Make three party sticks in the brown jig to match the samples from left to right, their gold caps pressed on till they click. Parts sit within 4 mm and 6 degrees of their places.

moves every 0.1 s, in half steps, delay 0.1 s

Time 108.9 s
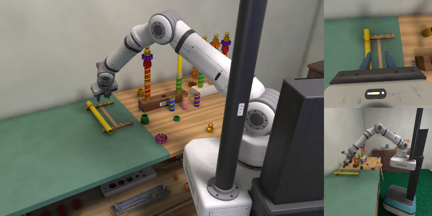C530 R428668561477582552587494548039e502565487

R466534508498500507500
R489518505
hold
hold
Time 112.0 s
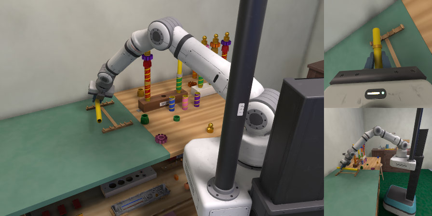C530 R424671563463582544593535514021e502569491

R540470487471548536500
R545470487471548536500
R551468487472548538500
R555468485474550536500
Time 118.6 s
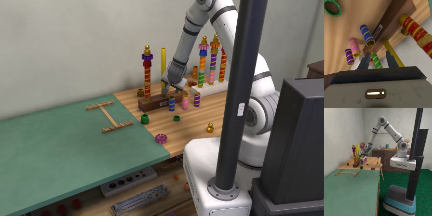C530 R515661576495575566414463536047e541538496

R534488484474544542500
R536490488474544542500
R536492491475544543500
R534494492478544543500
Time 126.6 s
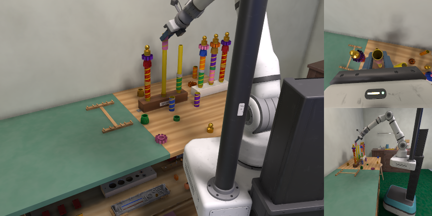C530 R504603592448571549569500573028e559523482

R500584500
R500604500
R500616500
R499616499
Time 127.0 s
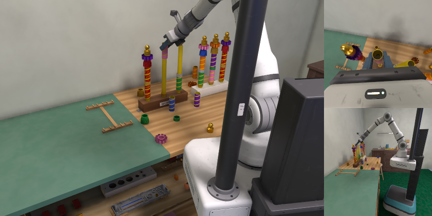C530 R504617591448570549569500573028e558527488

R500616500
R500616500
R501616499
R500612497
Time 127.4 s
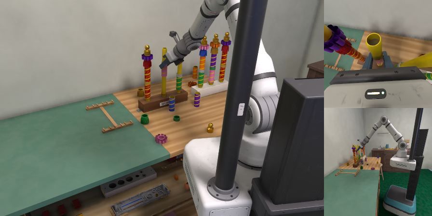C530 R504640592448571548569500573028e554536499

R499592499
R500568500
R500538500
R500518500500500500519
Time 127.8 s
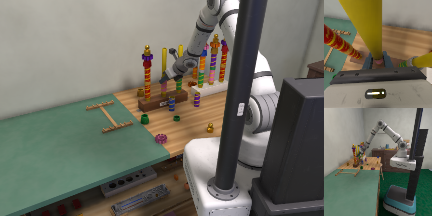C530 R504659592448570549569500573028e551546508

R499506499
hold
hold
hold
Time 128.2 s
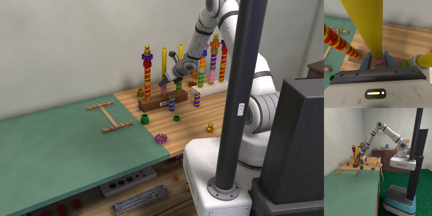C530 R504662591448570549569500573042e551547509

hold
hold
hold
hold
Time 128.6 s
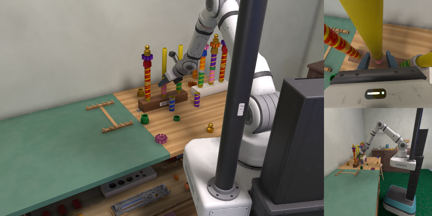C530 R504662591448570549569500573047e551547509

hold
R510498493
R522494479
R540488458501492499500
R555490436501480499503
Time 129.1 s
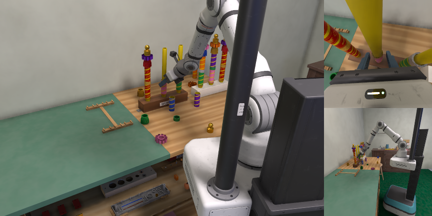C530 R506661590448570549569500573047e552546508

R567504413503460500500
R567522396503444500500
R560542386501436499500
R550554385497436497500
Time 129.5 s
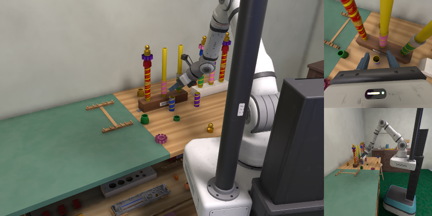C530 R518661574438570536549498587050e562541506

R531566397496442499500
R517570420494454500500
R502560451496472501500
R495542477497486500500
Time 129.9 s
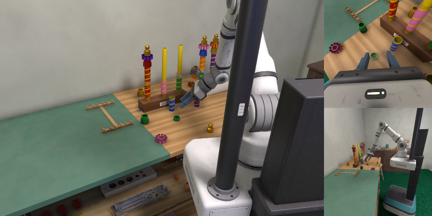C530 R525673553430571509512499599050e568546512

R493522493
hold
hold
hold
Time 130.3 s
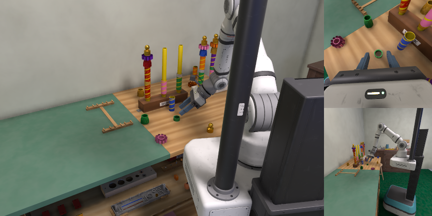C530 R524678551430571504506500600050e568550515

hold
R490520501
R482536501
R476546501
R479540501
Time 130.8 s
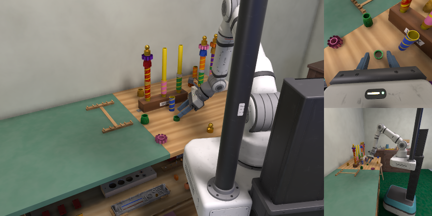C530 R521682551430571504506500600050e566553517

R484532501
R489524500501500501476
R494514500
hold
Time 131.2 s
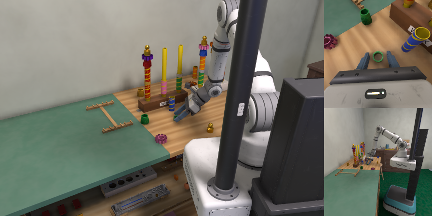C530 R518688551429570504506500600050e563559520

R500502500
hold
hold
hold
